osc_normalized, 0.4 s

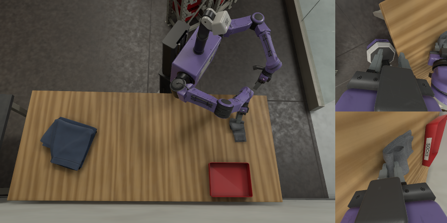R 502 -124 825, 29 -64 -71, 29 -65 70, 19. L 492 165 880, 0 -34 -94, -1 -94 34, 45. Base. Camera 270 -783 2274, -14 30 -94, 85 53 4

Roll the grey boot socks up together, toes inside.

[0.003, -0.004, -0.010, 0.000, 0.000, 0.000, 0.83, 0.000, 0.000, 0.000, 0.000, 0.000, 0.000, 0.03, 0.000, 0.000, 0.000]
